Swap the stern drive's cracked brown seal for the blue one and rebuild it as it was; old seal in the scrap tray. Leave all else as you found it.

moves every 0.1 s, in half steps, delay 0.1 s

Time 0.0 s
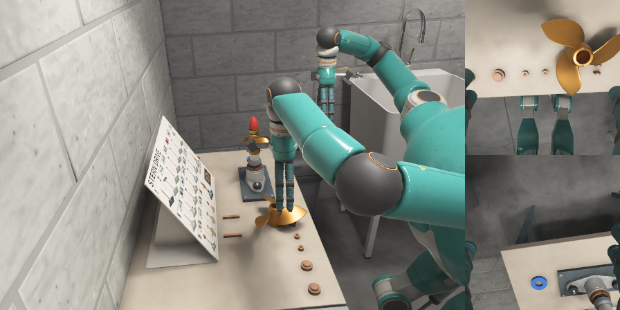C528 R573610531501600500495500400126t500425646i512574647m488574647e629577573 L527618431501600500505500600126t500575645i512426647m488426647e548572360

hold
R500496500 L500496500
R500484500e496496501 L500484500e497500502
R502470499e494488502 L503468500e497494502
R502456499500500503500e491478502 L503454500501500502500e498484504
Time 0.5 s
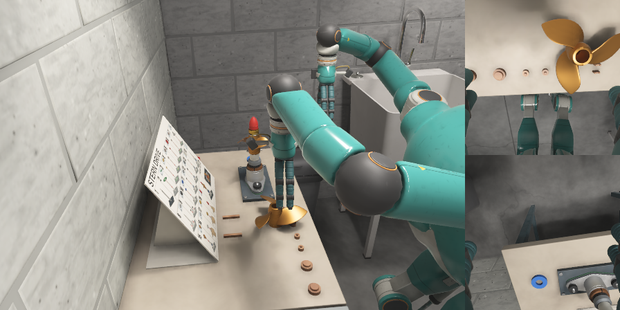C528 R573608531500600500495500400126t500425646i512574647m488574647e629577573 L527615431501600500505500600126t500575645i512426647m488426647e548572361

R503448500e496466501 L500448500e502472506
R500448500e499456498 L500448500e505464506
R500456500e503454498 L500454500498500501500e506462505
R500458500e505454496 L500456500e508462504
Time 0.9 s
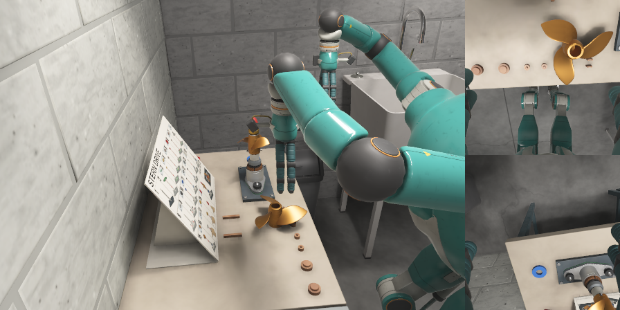C528 R573597531499600500495500400126t500425646i512574647m488574647e628570573 L527604431500600501505500600126t500575645i512426647m488426647e548566361

R502460499501500502500e506456498 L502460499e510464503
R502464499e509456498 L502464499e510464500
R500460500e510452497 L501462502501500502500e512460503
R500460500e512448496 L501460502e515460504
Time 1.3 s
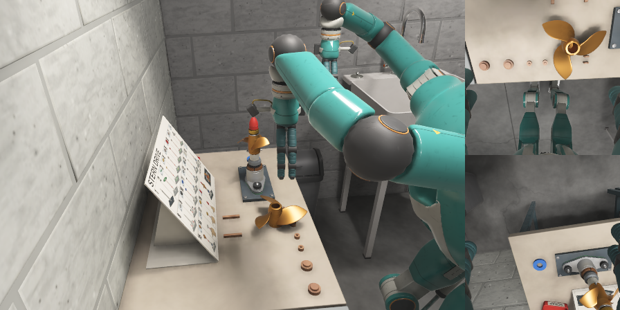C528 R573588531499600500495500400126t500425646i512574647m488574647e629560572 L527595430499600500505500600126t500575645i512426647m488426647e550558362

R502462499e514446495 L500462500e515462504
R500462500e516442495 L499462498e518460504
R500464500e518438491 L500464500e520460507
R500466500e522432489 L500470500e522462509
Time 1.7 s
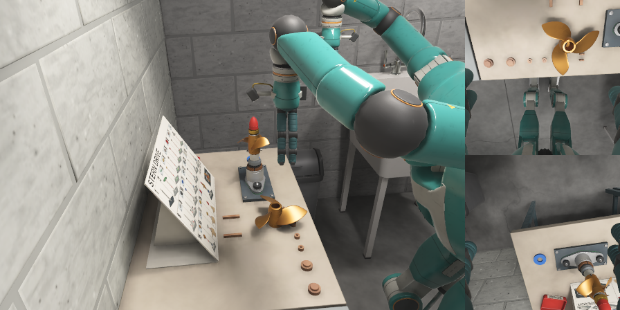C528 R574580531499600500495500400126t500425646i512574647m488574647e632549571 L527586431498600500505500600126t500575645i512426647m488426647e553549363

R497476500e525422484 L499480498499500498500e526466511
R494492502500500497500e520432483 L497498500499500496500e518484511
R494502502e509464488 L496510501
R497510502 L496516498
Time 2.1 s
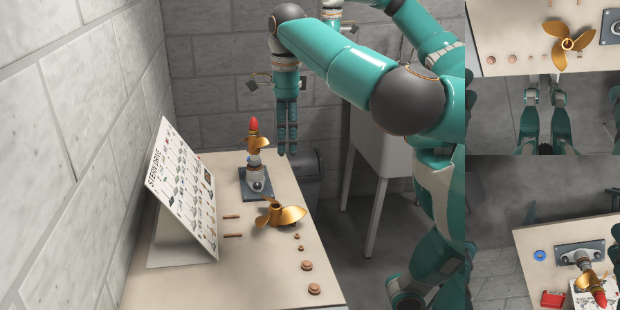C528 R573576531500600500495500400126t500425646i512574647m488574647e637533568 L527583431500600500506500600126t500575645i512426647m488426647e558542365

hold
hold
R504496499500500500500
B501499501
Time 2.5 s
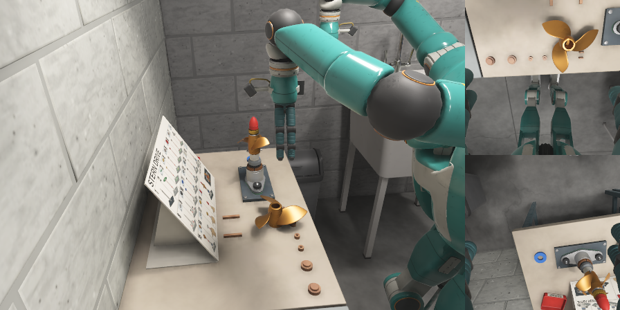C528 R573577531500600500495500400126t500425646i512574647m488574647e636533568 L527584431501600500505500600126t500575645i512426647m488426647e558544365

B505494503
R498500501 B510487506
B516480509
B520473511
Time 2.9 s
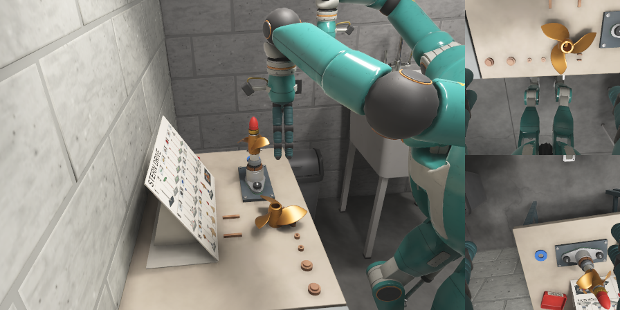C528 R569576533501600500496500400126t500425646i512574647m488574647e633533570 L525584432500600500504499600126t500575645i512426647m488426647e557544367

B524469514
B526467515
B527467515
B525468515
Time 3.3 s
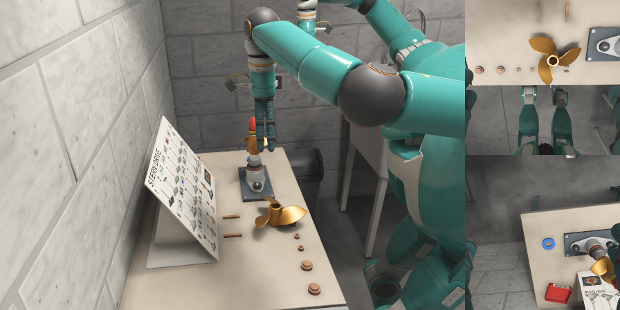C528 R557577543501600500500500400126t500425646i512574647m488574647e619533582 L516584440500600500501500600126t500575645i512426647m488426647e550544376

B523471514
B519475511
B514481508
B509488506
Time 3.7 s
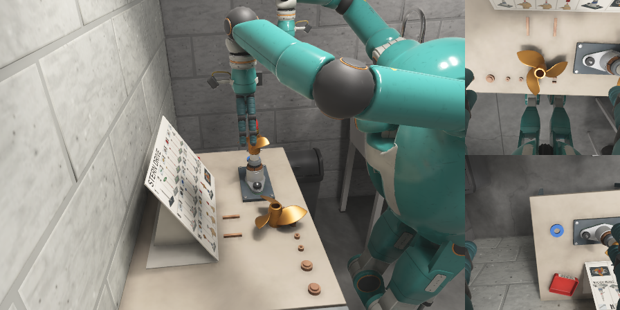C528 R542577553501600500504500400126t500425646i512574647m488574647e603533594 L505584449501600500496500600126t500575645i512426647m488426647e543544386

L503498498 B504495503
hold
hold
hold
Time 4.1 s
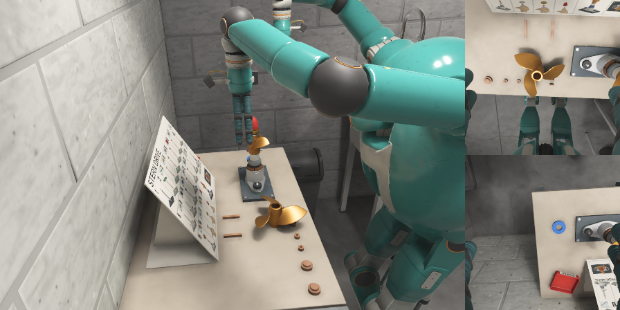C528 R540577554501600500505500400126t500425646i512574647m488574647e599533597 L504584450500600500496500600126t500575645i512426647m488426647e542544388

hold
hold
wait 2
L500500500
hold
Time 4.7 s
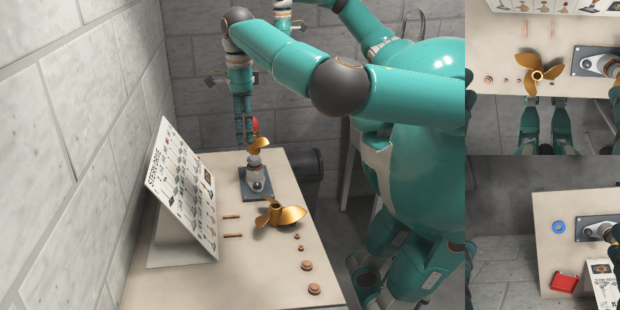C528 R540577554501600500505500400126t500425646i512574647m488574647e600533597 L504584450500600500496500600126t500575645i512426647m488426647e542544388

Re502494496
Re508486494
hold
Re508486494
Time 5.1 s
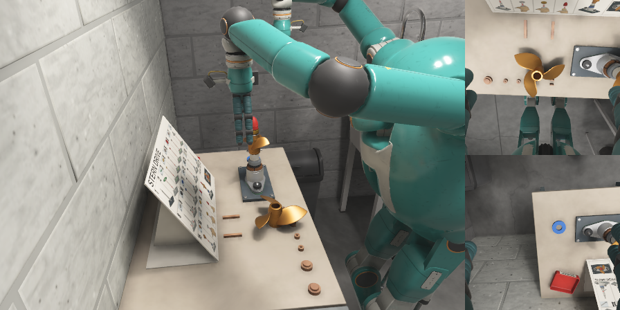C528 R540576555501600500505500400126t500425646i512574647m488574647e600531596 L504584450500600500496500600126t500575645i512426647m488426647e542544388

R500502500e510482493
Re510478490
Re513474488
Re514468482
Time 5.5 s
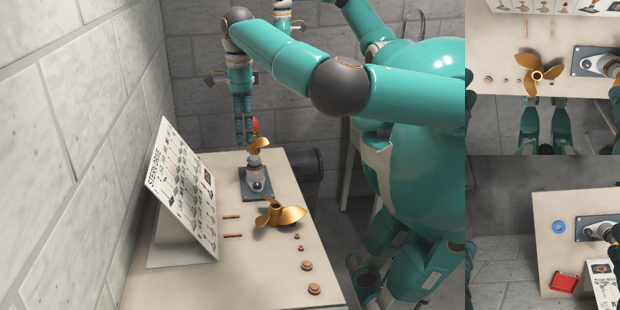C528 R540577554501600500505500400126t500425646i512574647m488574647e602528595 L504584450500600500496500600126t500575645i512426647m488426647e542543388

Re516462478
Re518456471
Re521452464
Re518452461
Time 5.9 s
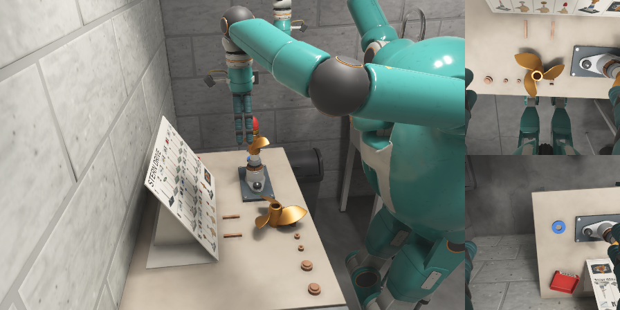C528 R540577555501600500505500400126t500425646i512574647m488574647e606519590 L504584450500600500496500600126t500575645i512426647m488426647e542543388

Re518450457
Re517448450
R497498492497500502500t500508500i500492500m500492500 L507504492
R487494480489502508500t500512500i500488500m500488500e505506506 L517508480
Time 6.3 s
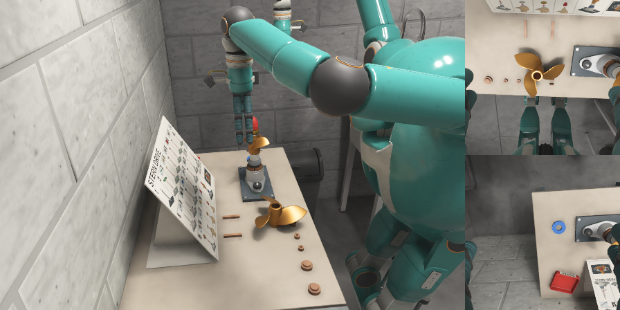C528 R540577554501600500504500400126t500425646i512573647m488573647e609509581 L504584450500600500496500600126t500575645i512426647m488426647e542543388

R478490467482506516500t500511500i500489500m500489500e502532536 L531510464
R470490457477508522500t500509499i500490499m500490499e500538540 L546516451
R467488450474508525500t500507500i500489500m500489500e501532532 L558518437
R468488447472506523500t500506500i500489500m500489500 L563522428
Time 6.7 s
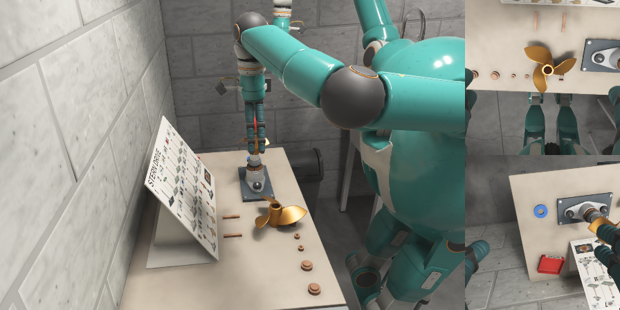C528 R535575547488598486501486401102t500440646i512558647m488558647e610513585 L512587441500600500496500600126t500575645i512426647m488426647e544545378

R466486445472506523500t500506500i500488500m500488500 L565524424
R465488446472508523500t500507500i500489500m500489500 L565524424
R466488448472508526500t500507500i500489500m500489500 L566522425
R466488448472508526500t500508500i500488500m500488500 L566522425500500497500
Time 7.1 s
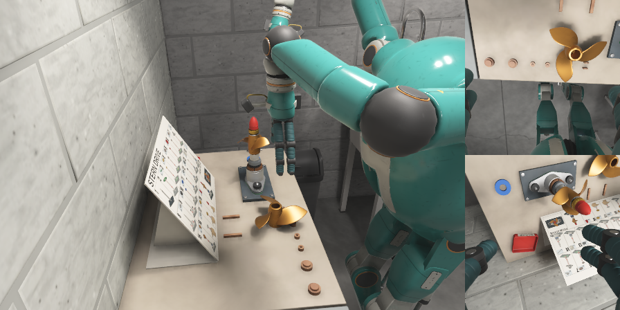C528 R527572534470590468500467406080t500447646i512545647m488545647e610517589 L526592425499600500495500600126t500575645i512426647m488426647e554547360

R465488446472508526500t500509500i500488500m500488500 L567524422
R465488446474508525500t500509500i500489500m500489500 L567526422
R466490448472506523500t500509500i500495500m500495500 L564528425
R466490448471506524500t500510500i500496500m500496500 L563534428
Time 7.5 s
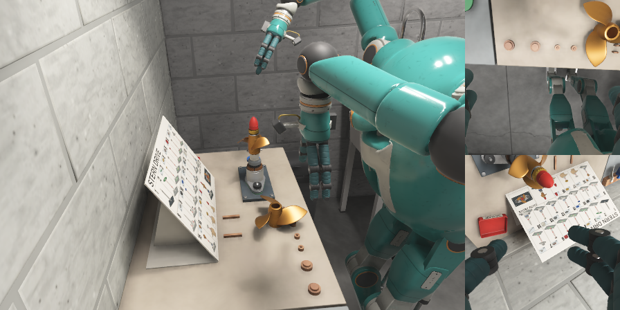C528 R519569522452575454502449414057t500457646i512531647m488531647e609520591 L541597409500600500495500600126t500575645i512426647m488426647e570548344

R465490446472508526500i500499500m500499500 L560544430
R465488446474508525500t500507498i500492498m500492498 L558552434
R464488445474508525500t500503500i500499500m500499500 L552566439
R464488445472508526500t500507499i500495499m500495499 L543576450
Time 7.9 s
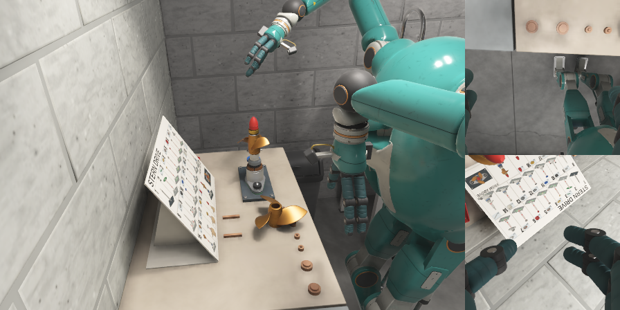C528 R511566511438555444508433426043t500467645i512527646m488527646e606518589 L554608394500600500495500600126t500575645i512426647m488426647e592547332

R470492450474506522500t500516497i500491498m500491498e468452441 L532578463
R479494466482504516500t500501500i500502500m500502500e472476463 L518568477
R483494478487502512500i500505501m500505501e478488477 L510560487e508532491
R488494484490502510500e482492483 L508554494e503544490
